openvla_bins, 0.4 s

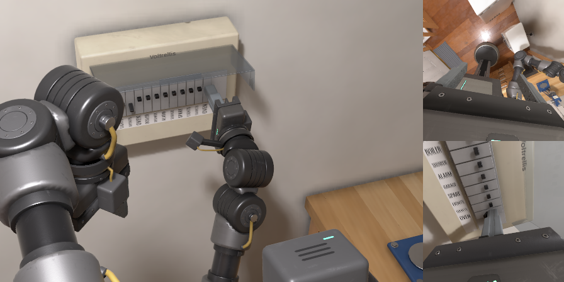R -1 -100 1437, -33 -72 60, 8 -66 -75, 0. L -149 122 893, -3 77 64, 45 -56 69, 110. Camera 2225, 3 -77 -64

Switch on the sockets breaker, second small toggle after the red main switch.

128 129 127 128 128 128 0 128 128 128 128 128 128 255
